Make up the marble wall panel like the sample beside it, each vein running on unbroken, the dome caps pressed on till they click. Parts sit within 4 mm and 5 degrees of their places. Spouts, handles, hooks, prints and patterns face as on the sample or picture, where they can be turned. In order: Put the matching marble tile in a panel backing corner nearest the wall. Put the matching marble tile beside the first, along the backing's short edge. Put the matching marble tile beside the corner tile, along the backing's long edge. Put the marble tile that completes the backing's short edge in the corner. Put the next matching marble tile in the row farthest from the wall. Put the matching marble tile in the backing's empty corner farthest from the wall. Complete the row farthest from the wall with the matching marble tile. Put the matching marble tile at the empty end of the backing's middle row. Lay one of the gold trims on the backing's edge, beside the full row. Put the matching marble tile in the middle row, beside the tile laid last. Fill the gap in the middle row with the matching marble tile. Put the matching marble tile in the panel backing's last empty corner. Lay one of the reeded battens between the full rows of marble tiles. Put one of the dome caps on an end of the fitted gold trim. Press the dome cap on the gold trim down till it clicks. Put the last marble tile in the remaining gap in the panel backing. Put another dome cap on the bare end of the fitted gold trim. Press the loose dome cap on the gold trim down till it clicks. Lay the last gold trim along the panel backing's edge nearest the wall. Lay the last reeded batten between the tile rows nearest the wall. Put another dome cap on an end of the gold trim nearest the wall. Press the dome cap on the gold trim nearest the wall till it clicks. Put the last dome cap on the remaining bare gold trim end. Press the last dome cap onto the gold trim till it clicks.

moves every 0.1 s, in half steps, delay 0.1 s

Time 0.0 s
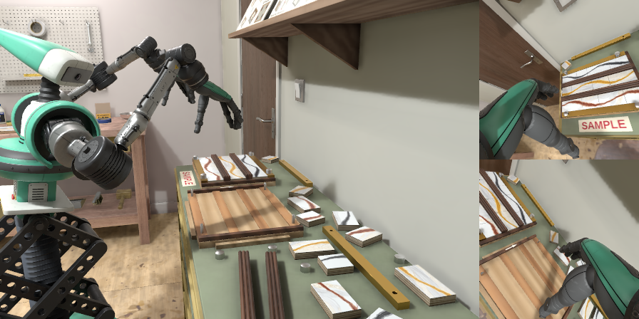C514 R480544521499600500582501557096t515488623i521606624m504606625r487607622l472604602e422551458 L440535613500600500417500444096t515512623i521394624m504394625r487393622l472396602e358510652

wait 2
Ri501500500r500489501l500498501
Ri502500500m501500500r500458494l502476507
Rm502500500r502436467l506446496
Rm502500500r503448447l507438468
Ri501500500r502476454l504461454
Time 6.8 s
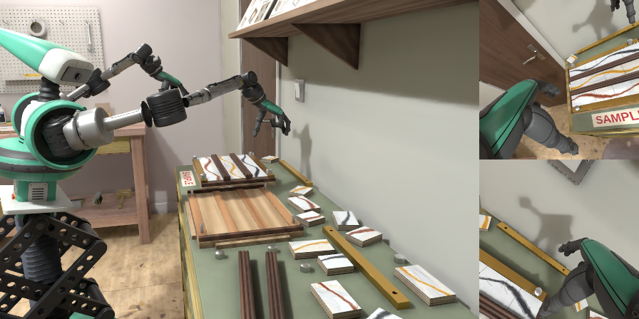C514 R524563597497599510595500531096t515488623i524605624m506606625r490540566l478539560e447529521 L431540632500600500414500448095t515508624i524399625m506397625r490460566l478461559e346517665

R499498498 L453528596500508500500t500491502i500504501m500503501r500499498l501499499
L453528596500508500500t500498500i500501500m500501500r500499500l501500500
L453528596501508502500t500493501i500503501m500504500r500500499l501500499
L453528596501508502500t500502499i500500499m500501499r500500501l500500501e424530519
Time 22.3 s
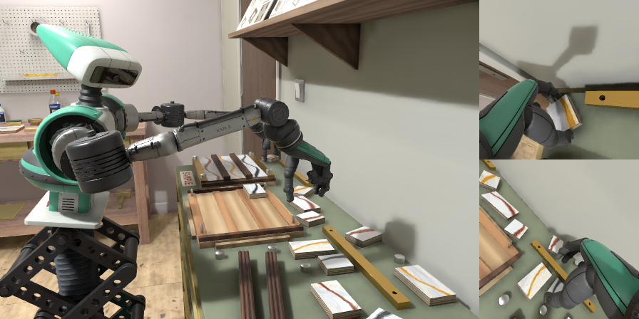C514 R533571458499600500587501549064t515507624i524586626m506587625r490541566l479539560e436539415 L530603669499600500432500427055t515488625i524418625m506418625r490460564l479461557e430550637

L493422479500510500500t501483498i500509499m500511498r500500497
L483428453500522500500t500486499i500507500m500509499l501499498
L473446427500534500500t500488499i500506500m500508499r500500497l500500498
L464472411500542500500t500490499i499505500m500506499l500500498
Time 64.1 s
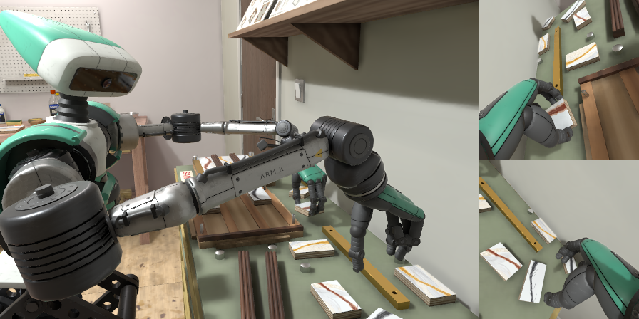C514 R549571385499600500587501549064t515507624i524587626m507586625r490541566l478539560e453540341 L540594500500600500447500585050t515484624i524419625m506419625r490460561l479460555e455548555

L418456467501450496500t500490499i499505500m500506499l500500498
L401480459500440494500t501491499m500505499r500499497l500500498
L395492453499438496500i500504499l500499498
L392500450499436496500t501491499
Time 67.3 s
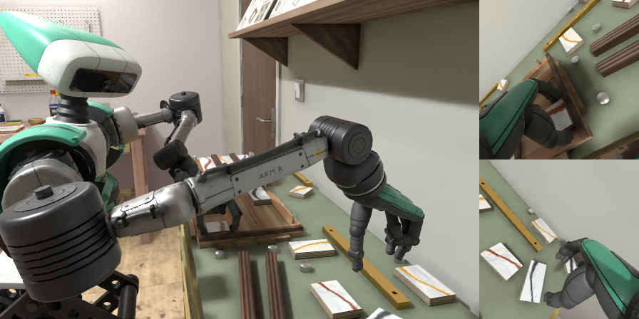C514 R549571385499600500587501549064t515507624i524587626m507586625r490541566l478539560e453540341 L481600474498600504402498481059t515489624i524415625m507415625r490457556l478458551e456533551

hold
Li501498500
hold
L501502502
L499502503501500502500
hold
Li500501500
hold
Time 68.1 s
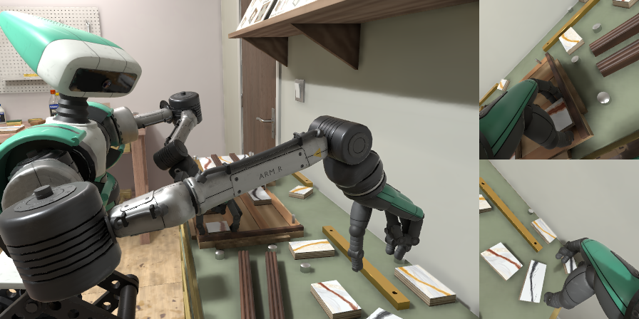C514 R549571385499600500587501549064t515507624i524587626m507586625r490541566l478539560e453540341 L481600474497600504402498481062t515491624i525412625m507415625r490457556l478458551e456533551

R498504507500502500500 L501492502
R493514519500506500500 L501472502e494478500
R486528536500510500500 L503448510t500501500i499501500r500501501l500500501
R479540553500516500500 L506432527500502500500i499502500r500502503l500502504
R475552567500520500500 L511436555500504500500r500501503l500501503
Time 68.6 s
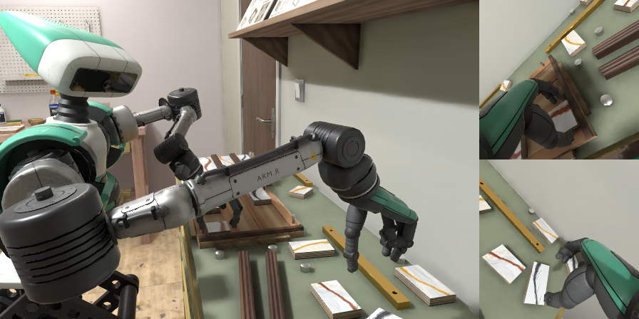C514 R547574389499600500589501546064t515507624i524587626m507586625r490541566l478539560e452540341 L481595475497600504402498481062t515491624i524413625m507415625r490457556l478458551e454530552

R473556575499522498500 L516454585498506501500r500502506l501502505
R473558573499522498500 L520472605498508501500r500501505l500500503
R476560564500520500500e518498509 L522482610498508501500r500500504l500500503e400518588
R483558547500514500500 L523484608497508499500r500500502l500500502e395518574
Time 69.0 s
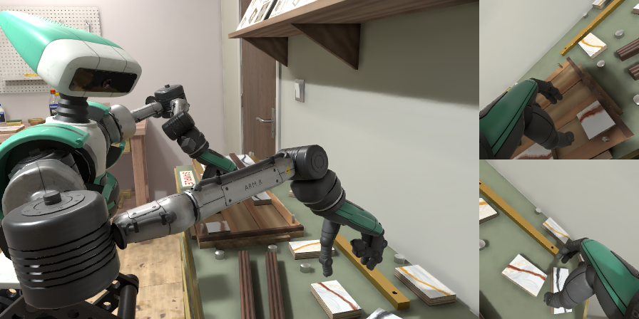C514 R542585403500600499595501532064t515507624i524587626m507586625r490541566l478539560e453542341 L485585491497600504401498485062t515491624i524415625m507415625r490460562l478460556e440529568

R491548524500508500500 L523484608499508498500r500500502
R496536508 L523484608500508500500t500501500i500499500m500499500r500500502
R500516500 L523484608500508500500r500500502l501500501
L521486609498508501500
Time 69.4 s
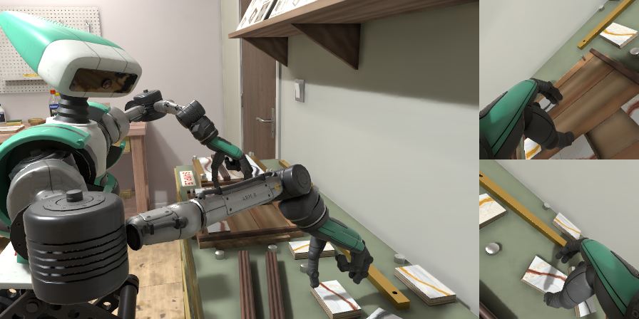C514 R539596410499600499597501525064t515507624i524587626m507586625r490541566l478539560e456542343 L490581513498600502400498491062t515491624i523415625m507415625r490459565l478460558e419534581

L521486609500508500500
L523486608500510500500l500501501
R500500500 L525484607500510500500
L524484610500508500500t500501500
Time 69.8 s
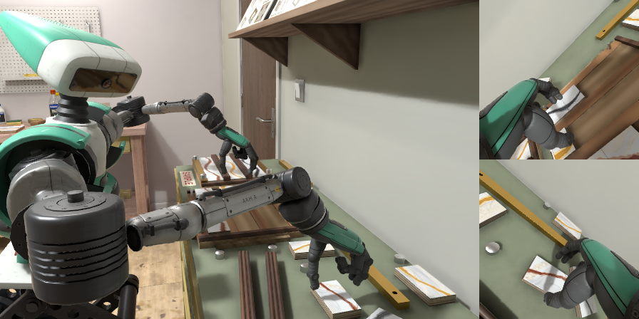C514 R539596410499600499597501525064t515507624i524587626m507586625r490541566l478539560e456542343 L495579535498600502400498497063t515492624i524414625m507414625r490459566l479460559e404539586

L524484610499508498500
L523484608499508498500
L523484608500508500500e492498502
L523484606500508500500i500499500m500499500e503492501
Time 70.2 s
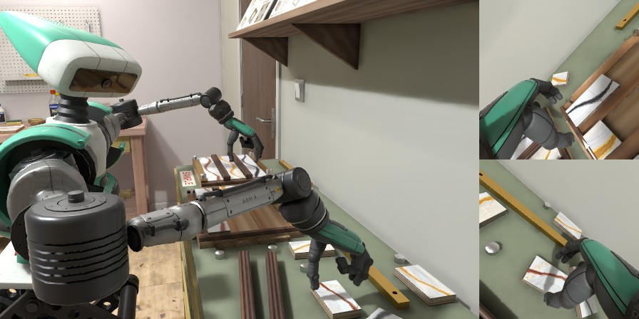C514 R539596410499600499597501525064t515507624i524587626m507586625r490541566l478539560e456542343 L500575558498600501400498503064t515493624i524414625m507414625r490459566l478461560e398541586

L523482602499508498500
L519486588500506500500
L515490567500504500500
L509494543
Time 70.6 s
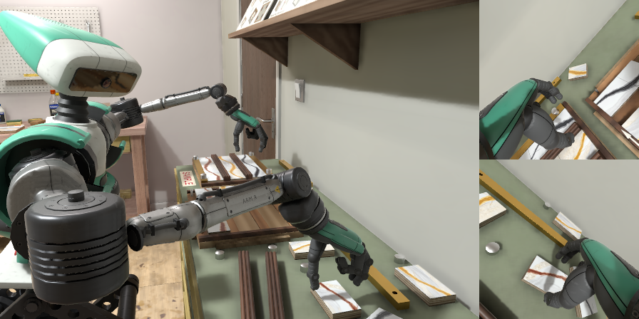C514 R539596410499600499597501525064t515507624i524587626m507586625r490541566l478539560e456542343 L505572579498600500400498509065t515493624i524413625m507413625r490459566l478461560e400540586

hold
L499498504
hold
hold
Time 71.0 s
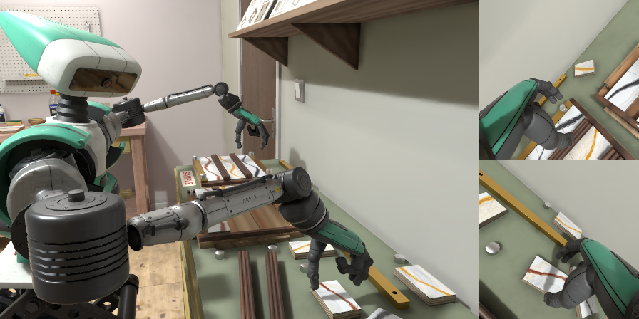C514 R539596410499600499597501525064t515507624i524587626m507586625r490541566l478539560e456542343 L506572585498600500400498510065t515493624i524413625m507413625r490459566l478461560e402540586

L500500500500502500500
R500500500
R500514500
R500530500500502500500t500502500i500499500m500498500
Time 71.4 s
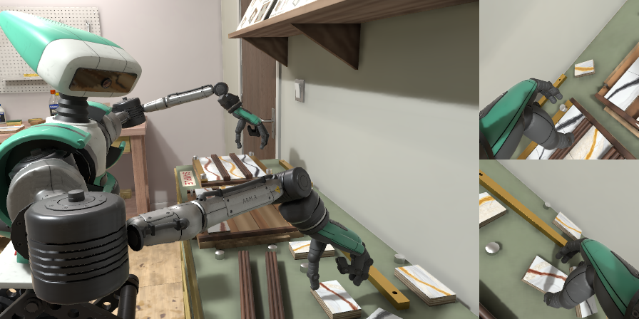C514 R539597410499600499597501525064t515507624i524587626m507586625r490541566l478539560e456542343 L506572585498600500401498510065t515493624i524413625m507413625r490459566l478461560e402540586

R499538498
R500534500t501508500i500497500m500496500r500500498l500501499
R500524500t500503500i500497500m500496500r500499500l501500500
R500512500t500504500i500496500m500495500
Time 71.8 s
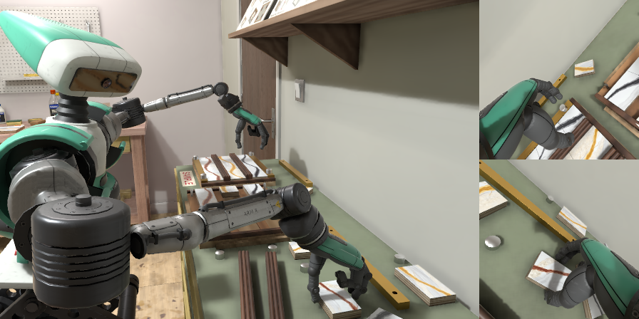C514 R539604410499600499597501524058t515511625i524585626m507583625r490541565l478539559e457544343 L506572585498600500401498510065t515493624i524413625m507413625r490459566l478461560e402540586

Rt500503500i500496500m500496500r500500501l500500501
Ri500495500
Rt500504500i500499500
R498498501t500513498i500495499m500493498r500500497l500500498
R498482501t501522496i499492499m499490497l501500497
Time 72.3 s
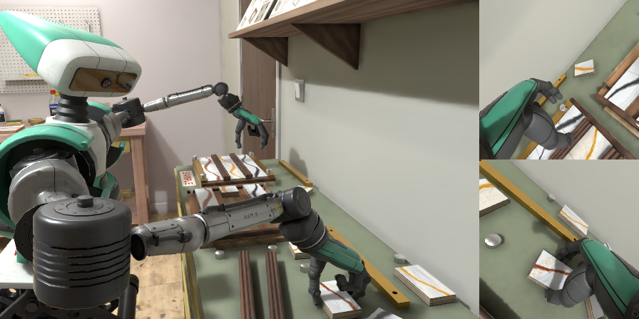C514 R539605410499600499597501524053t515513625i524581626m507580626r490540566l478539560e457544343 L506572585498600500401498510065t515493624i524413625m507413625r490459566l478461560e402540586

R500464500500502500500t501519497r500500497
R500454506500518500500i499491499m499489498r500500497l501501497
R500456513500538500500t501514498i500492499m500491498r500500497
R500472519500554500500t500512499i500494500m500492499l501500498e535480525
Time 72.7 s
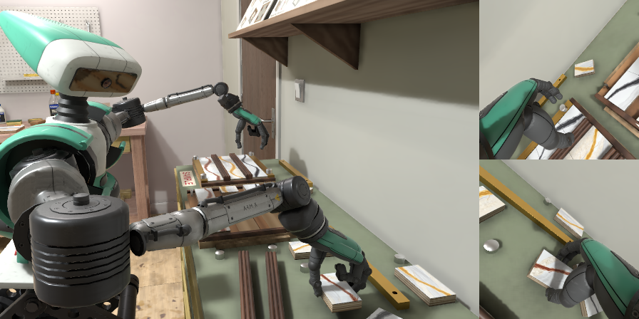C514 R539599410499600499598501519050t515515624i523580625m506580625r490540563l479539557e457543343 L506572585498600500401498510065t515493624i524413625m507413625r490459566l478461560e402540586

R498488521500562500500t500511499i500495500m500493499r500500497l500500498e544478534 L500500500
R499496523500564500500t500510499m500494499l500500498
R499498523500564500500t500509499i500496499r500501497l500500498
R501500523500566500500t500508499l500501498
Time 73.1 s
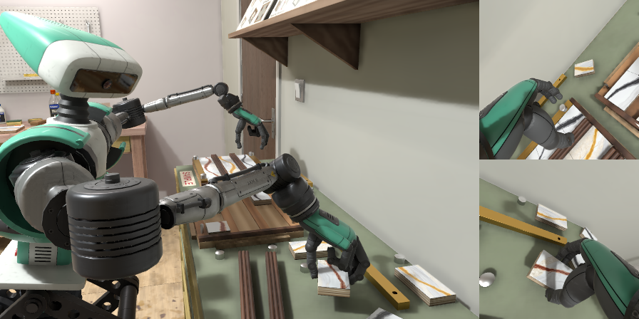C514 R539595414499600500597501478051t515514624i524580626m506579625r490540559l479540554e465539350 L506572585498600500401498510065t515493624i524413625m507413625r490459566l478461560e402540586

R499500523500566500500i500497499m500495499
R499498523498566501500i500497500r499501499e552490566
R498502521498564501500t500510499r499502499l500501499e546488565
R500512521500560500500i500496500m500494499
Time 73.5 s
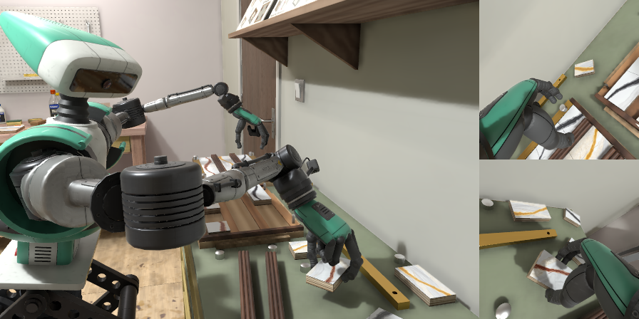C514 R539595419499600500576500436051t515513624i524580625m506579625r490541557l479541552e476538362 L506572585498600500401498510065t515493624i524413625m507413625r490459566l478461560e402540586

R500524519500554500500t500511499
R500536513500536500500r500501499
R499538504500516500500t500508499i500497500m500495499
R500530500500504500500t500503500i500499500m500498500
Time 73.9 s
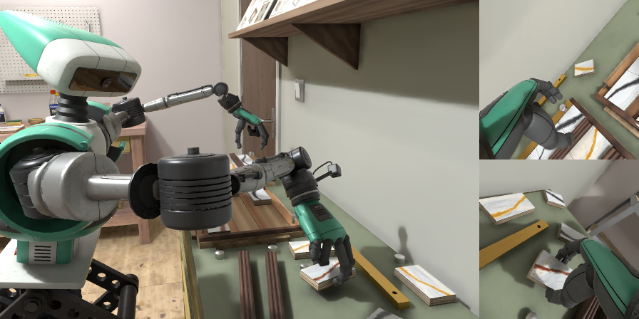C514 R539600423499600500548500412051t515514624i524580625m507579625r490543556l478542551e483539373 L506572585498600500401498510065t515493624i524413625m507413625r490459566l478461560e402540586

R499518498t500499500i500501500m500501500r500499500
R500508500t500499500i500501500
Rt500498500i500502500m500502500
Rt500498500i500503500m500502500
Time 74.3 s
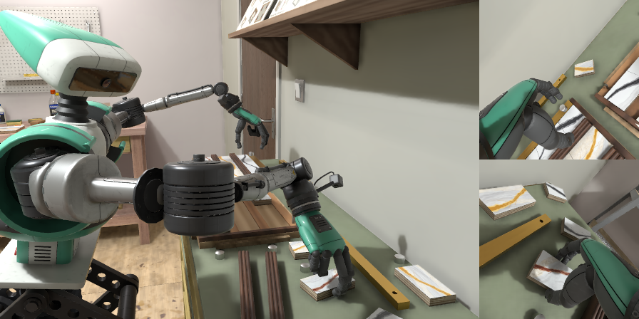C514 R539605422499600499546500411054t515512624i524581625m507581625r490542556l478542551e484541374 L506572585498600500401498510065t515493624i524413625m507413625r490459566l478461560e402540586

Rt500495500i500505500m500505500r500500501l500500501
Rt500496500r500498503l500498504
Rt500498500i500502500r500499506l500499503
R498496501r500499504l501498505
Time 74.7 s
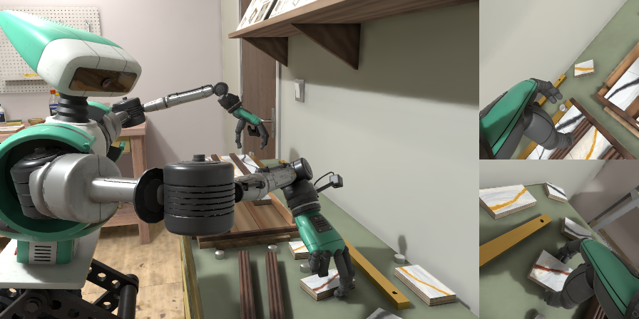C514 R539605423499600500546500411063t515508624i524586625m507585625r490541558l478540553e484541374 L506572585498600500401498510065t515493624i524413625m507413625r490459566l478461560e402540586

R498478501r500500503l501499504
R499460498500494500500r500500502l501499504
R499458498500468500500r500500502l500500502e483474472
R499470498500436500500t500499500r500500502l500500502
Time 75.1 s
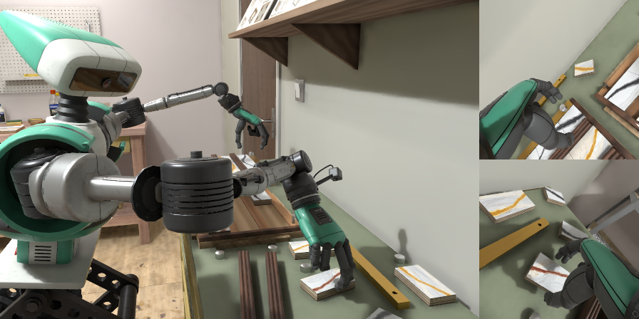C514 R539600423499600500550500413063t515508624i524586625m507586625r490540563l479539558e483540373 L506572585498600500401498510065t515493624i524413625m507413625r490459566l478461560e402540586

R498484501500416500500r500500502
R498494501500410500500r500500502
R499498498500406500500r500500502
R499498498502406499500i500501500m500501500e444508436
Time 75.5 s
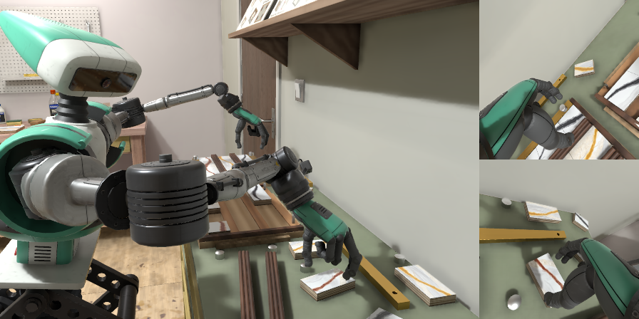C514 R539597423499600499590501456063t515507624i524586625m507586625r490540565l478539560e476538361 L506572585498600500401498510065t515493624i524413625m507413625r490459566l478461560e402540586

R499498498502406499500
R498498501502406499500
R499498498500406500500
R499498498502406499500
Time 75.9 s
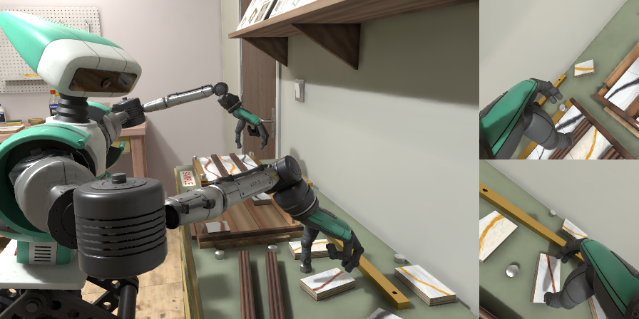C514 R539597423499600499597501523064t515507624i524586625m507587625r490540566l478539560e465540350 L506572585498600500401498510065t515493624i524413625m507413625r490459566l478461560e402540586

R502498499503408501500
R502498499503410501500e503502501
R502498499502410499500
R500498500502408499500
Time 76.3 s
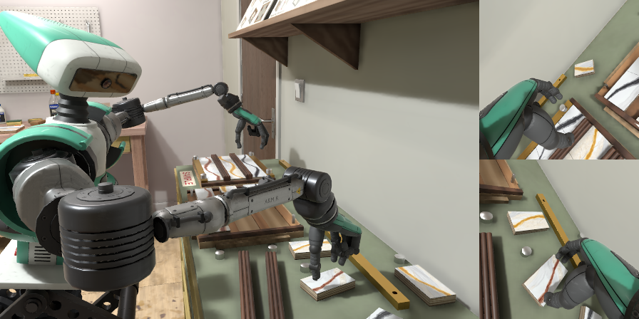C514 R539596422499600499563502577064t515507624i524586625m507587625r490540566l478539560e462542347 L506572585498600500401498510065t515493624i524413625m507413625r490459566l478461560e402540586

R500498500500406500500 L500498500
R500498500500404500500
R501498502500408500500e556502558
R499498503500412500500t500499500i500501500m500501500
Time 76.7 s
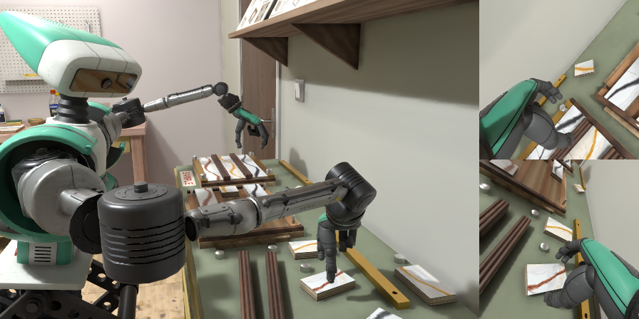C514 R539596422499600499501501600064t515507624i524587625m507587625r490540566l478539560e470544354 L506571585498600500401498510065t515493624i524413625m507413625r490459566l478461560e402540586

R498498501500428500500
R498500501501446502500
R500500500500470500500
R500500500
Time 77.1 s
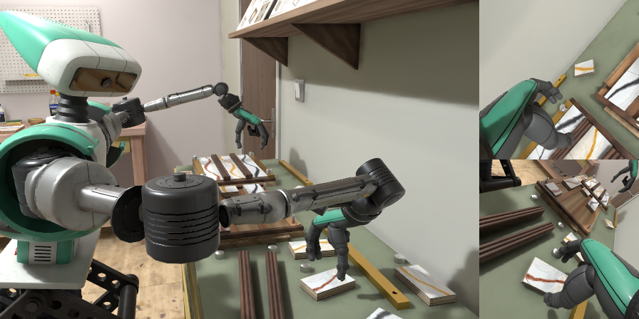C514 R539596423499600500456500590066t515507624i524587625m507587625r490540566l478539560e479544365 L506572585498600500401498510065t515493624i524413625m507413625r490459566l478461560e402540586

hold
hold
R502516499
R502532499t500503500i500497500m500497500
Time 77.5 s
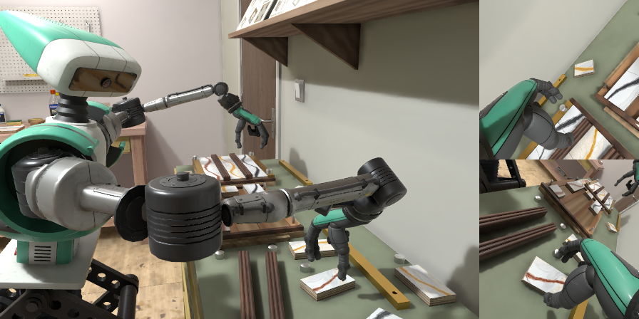C514 R539596423500600500454500589066t515507624i524587625m507587625r490540566l478539560e480545366 L506572585498600500401498510065t515493624i524413625m507413625r490459566l478461560e402540586

R502538499t500504500i499498500m500498500
R500534500t501510500i499495500m500495499r500500498l501500498
R500522500t500504500i500496500m500496500r500499500l501500500
R500512500t500504500i500495500m500495500r500500501
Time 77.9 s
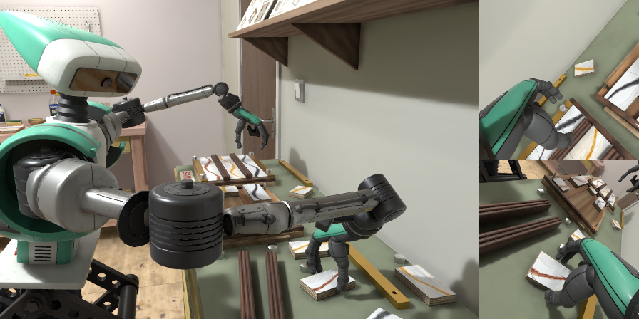C514 R539603423499600500454500589056t515513624i523584625m507584625r490540565l479539559e480547366 L506572585498600500401498510065t515493624i524413625m507413625r490459566l478461560e402540586

R500502500i500495500m500495500r500500501l500500501
Rt500508500i500497500m500497500r500501499l500500499
Rt501517498i500494500m499494499r500500497l500500497
R500496500t502524496i499491499m499492498e503490501
R500478500t501520496i499491499r500500497l501500497
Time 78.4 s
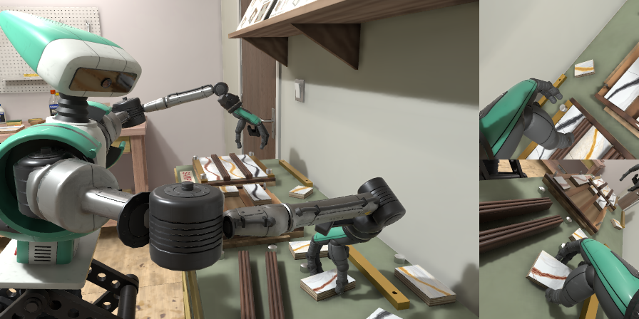C514 R539604423499600500454500589051t515515625i524581625m507581625r490540565l479539558e480548367 L506572585498600500401498510065t515493624i524413625m507413625r490459566l478461560e402540586

R498456501t501518497i499489499m500490498r500500497
R492432509500506500500t501514498i500491499m500492499l501501498
R483420520500514500500t500512498i500492499m500493499r500500497l500500498
R465428542500528500500t500511498i500494499m500494499l500500498
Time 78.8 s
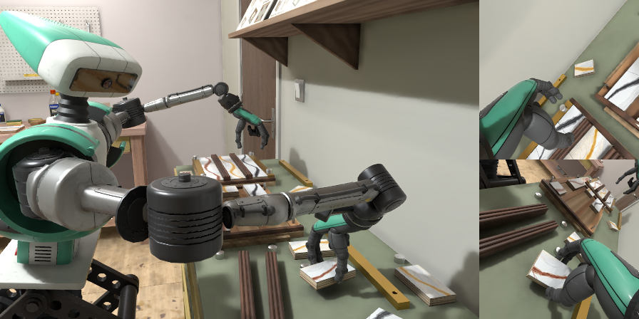C514 R539596423499600499456500590050t515516624i523581626m506581625r490540561l479539555e479544366 L506572585498600500401498510065t515493624i524413625m507413625r490459566l478461560e402540586

R446450563499544498500t500510499m500495499r500500497l500500498e465478454
R434476577499556498500t501509499i500496500m500496499r500501497l500501498e460480452
R428490585501562497500e465484461
R427498588501562497500l500501499e472486471
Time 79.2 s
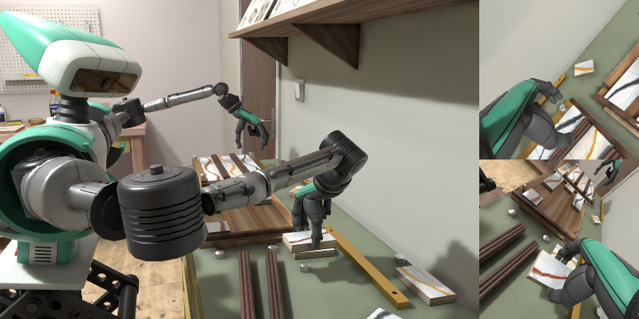C514 R529586435501600498483502598051t515515624i524580625m506580625r490540558l479540553e473540358 L506572585498600500401498510065t515493624i524413625m507413625r490459566l478461560e402540586

R427500590501562497500r499501499l500501499e486480488
R425500590501562497500t500510499i499495499e499470504
R425498590501562497500r500501499l500501499
R425500588502564499500m500495499r500502499
